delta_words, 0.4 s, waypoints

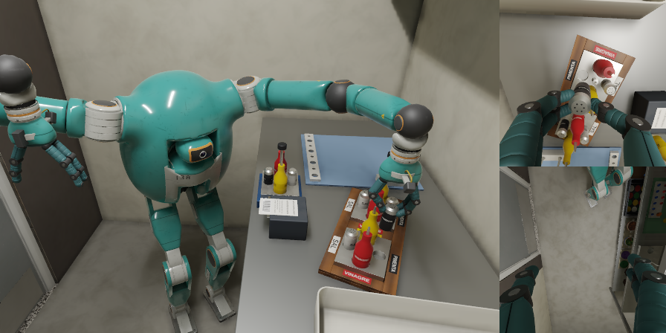R -455 422 634, 0 100 0, 100 0 -3, 126, tips 0 -75 146, 12 74 147, -12 74 147. L 345 519 646, 3 100 3, -99 2 17, 20, tips 0 17 143, 12 -20 146, -12 -21 146. Base. Camera 707, 0 53 85, 100 0 0

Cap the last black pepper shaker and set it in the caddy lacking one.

R right 0 L right 1 down 69 near 7 cw 2 close 15t500462475i500536481m500536482 B500500500
